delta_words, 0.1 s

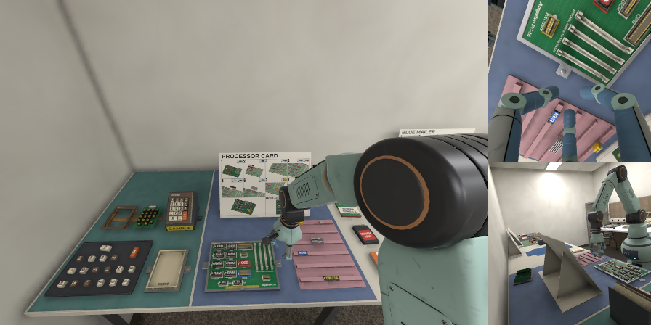R 141 624 366, -1 100 -1, -3 1 100, 33, tips 0 -24 147, 21 12 147, -21 12 147. Base. Camera 690, 0 56 83, 100 0 0

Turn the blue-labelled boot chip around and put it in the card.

R right 46 away 8 tipaway 0 open 1t500500500i499500500m500500500 B500500500
